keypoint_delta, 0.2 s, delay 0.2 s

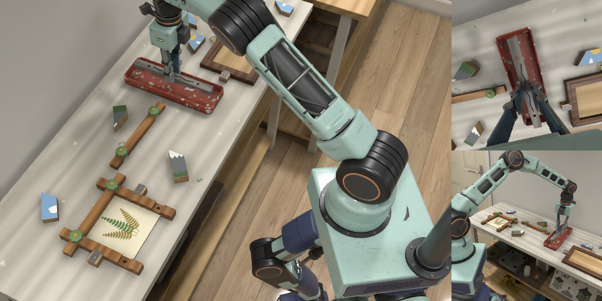R -116 1061 1023, 0 100 -1, 43 1 90, 21. Base. Camera 1930, 2 81 58, 100 -2 0

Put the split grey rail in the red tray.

R500506501510501518492501481 B500500500
